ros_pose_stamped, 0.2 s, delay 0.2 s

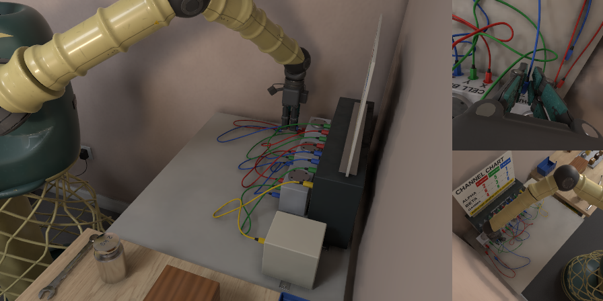R 901 -105 93, 0 0 -100, 61 80 0, 13. Base. Camera 400 -1113 709, 21 81 -55, 97 -26 0
pose: {position: {x: 0.9014, y: -0.1047, z: 0.0929}, orientation: {x: 0.319, y: 0.948, z: 0.001, w: 0.000}}
gripper: {position: 0.0128}
base: {forward: 0.0000, left: 0.0000, turn_left: 0.000}

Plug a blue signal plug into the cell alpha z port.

pose: {position: {x: 0.9008, y: -0.1047, z: 0.0483}, orientation: {x: 0.320, y: 0.948, z: 0.002, w: 0.004}}
gripper: {position: 0.0000}
base: {forward: 0.0002, left: 0.0000, turn_left: 0.000}
